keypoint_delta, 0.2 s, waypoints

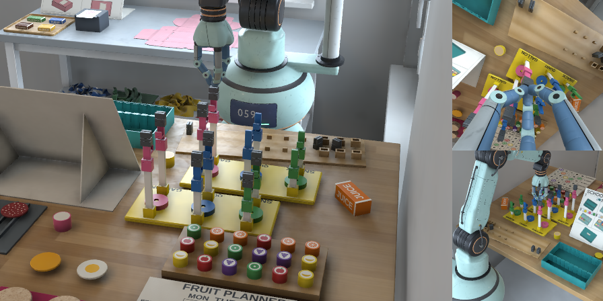R -21 618 1554, 1 100 -2, 97 -2 -26, 0, tips 0 -6 147, 7 4 147, -6 4 148. Base. Camera 862, 1 46 89, 100 -1 0

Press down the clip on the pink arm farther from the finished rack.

R500504500t500506498i493496497m507495496 B500500500
